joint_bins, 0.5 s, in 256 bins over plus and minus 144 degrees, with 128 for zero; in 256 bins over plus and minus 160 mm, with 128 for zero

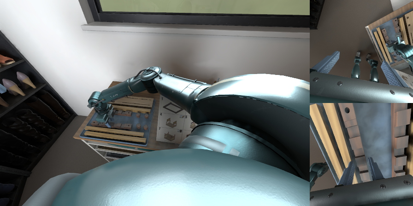R joints 76 13 -106 59 -93 67 7, 539 -83 46, 0 0 -100, 67 -74 0, 36. L joints 121 28 -107 73 117 -97 42, 526 169 436, 0 0 -100, 0 -100 0, 110. Torso joints 421. Base. Head -42 47. Camera 89 -53 609, 51 -46 -73, -67 -74 0

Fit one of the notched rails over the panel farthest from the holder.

127 127 128 126 128 127 127 1 128 128 128 128 128 128 128 255 128 128 128 128 128 128
